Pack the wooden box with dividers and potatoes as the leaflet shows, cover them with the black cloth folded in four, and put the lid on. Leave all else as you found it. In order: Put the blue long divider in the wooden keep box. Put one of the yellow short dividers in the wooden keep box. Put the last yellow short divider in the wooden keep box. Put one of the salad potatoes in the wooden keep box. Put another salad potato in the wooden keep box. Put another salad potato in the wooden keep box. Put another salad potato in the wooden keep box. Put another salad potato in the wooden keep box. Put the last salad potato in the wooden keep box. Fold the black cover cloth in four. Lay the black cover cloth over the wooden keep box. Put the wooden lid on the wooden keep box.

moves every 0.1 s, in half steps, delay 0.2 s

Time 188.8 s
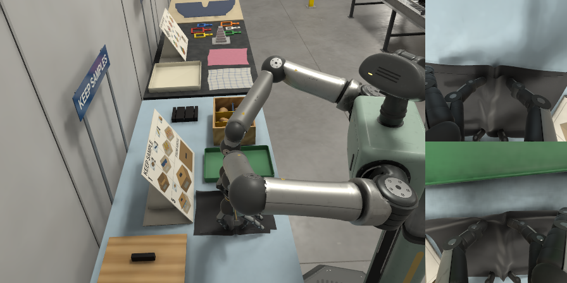C537 R511759506500600500600500500034t500475645i523603629m500527646r477602629e555645551 L511758463499600500400499501034t500526645i523398629m500475646r477397629e520650398

Rt500505500m500496501 Lt500495500m500504500
Rt500505500m500496501 Lm500504500
Rt500505500m500496501 Lt500496500m500504500
Rt500505500m500496500 Lt500496500m500504500
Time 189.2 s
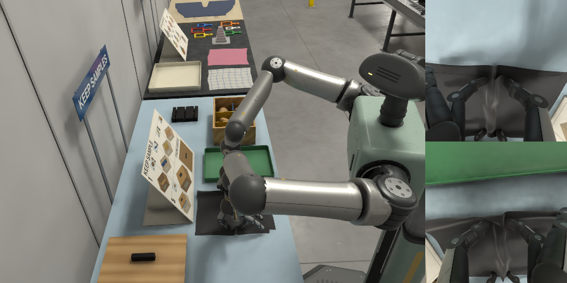C537 R511759506500600500600500500024t500481645i523603629m500523646r477602629e555645551 L511758463499600500400499501025t500521645i523398629m500479646r477397629e520650398

Rt500505500m500496500 Lt500496500m500504500
Rt500504500m500496501 Lt500496501
Rt500504500 Lt500496501m500503501
Rt500504500m500497501 Lt500496501m500503501
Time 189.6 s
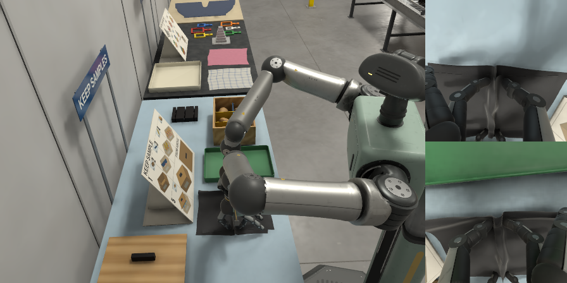C537 R510759506500600500600500500016t500485645i523603629m500519646r477602629e555645551 L511758463499600500400499501017t500518644i523398629m500483646r477397629e520650398

Rt500504500m500501500 Lt500495500m500504500
Rt500505500 Lt500495500m500505500
Rt500501500m500499500 Lt500494499
Rt500511495i500498502m500482494r500498502 Lt500499499m500505500
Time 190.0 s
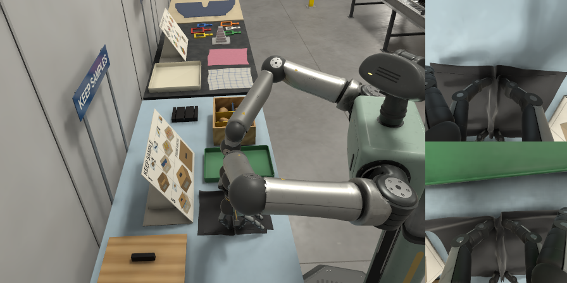C537 R510759506500600500600500500011t500488645i523603629m500517646r477602629e555645551 L511758463499600500400499501011t500514645i523398629m500485646r477397629e520650398

Rt500521488i500495504m500466483r500496504 Lt500494497m500508497r500501501
Rt500528482i500492507m500458473r500494505 Lt500483492i500505504m500524488r500505504
R504506502t500525484m500462475r500494505 Lt500474485i500506505m500536476r500506505
Ri500494505r500494505 Lt500472483i500506505m500539473r500506505
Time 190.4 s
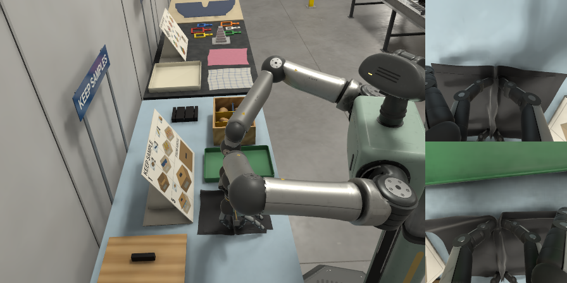C537 R510759506499600500600501500001t500493643i523600632m500512644r477600631e555646551 L511759463500600500400500501004t500511644i523398629m500490645r477398629e520651398

Ri500493505r500494505 Li500506505m500538473r500506505
Rr500493505 Li500506505m500538474r500506505
Rr500494504 Li500507505r500507505
Ri500496502 Li500507504r500507504
